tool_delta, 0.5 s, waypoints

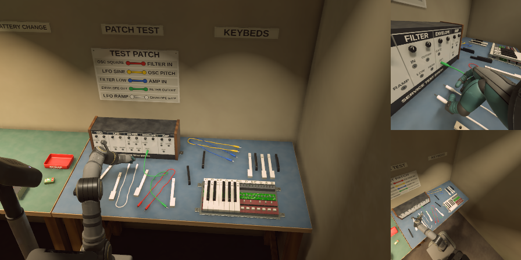R -345 1180 1382, -8 79 60, 100 5 7, 10, tips 14 23 91, 14 56 92, 5 36 62. Base. Camera 1244, 0 58 81, 100 0 0

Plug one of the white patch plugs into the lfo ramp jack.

R478495525497501494499t500500500i500500500m500500500 B500500500
